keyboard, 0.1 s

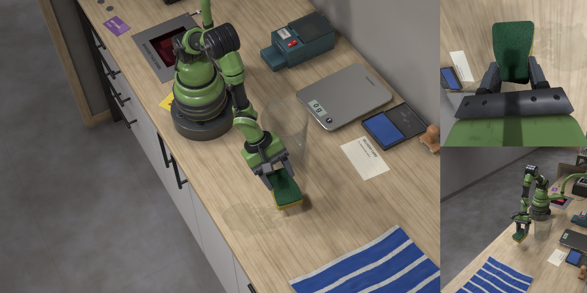R -8 1443 1046, 37 88 -30, -88 23 -42, 50. Camera 1542, -8 78 62, 99 10 0

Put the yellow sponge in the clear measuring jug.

> x1
